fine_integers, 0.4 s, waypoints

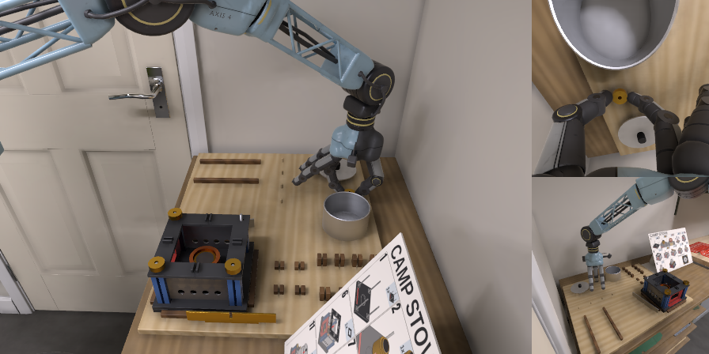R 894 278 40, -2 1 -100, -91 41 2, 23, tips 0 -25 177, 30 125 157, 0 21 179, -30 125 157. Base. Camera 646 -483 634, 5 81 -58, 100 -7 -2
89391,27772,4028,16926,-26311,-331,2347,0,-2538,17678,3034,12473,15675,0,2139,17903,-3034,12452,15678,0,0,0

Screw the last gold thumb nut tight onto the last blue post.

89339,27799,3898,16916,-26291,-369,660,0,-1513,17260,3034,11552,16404,0,476,17256,-3034,11615,16357,-14,0,0
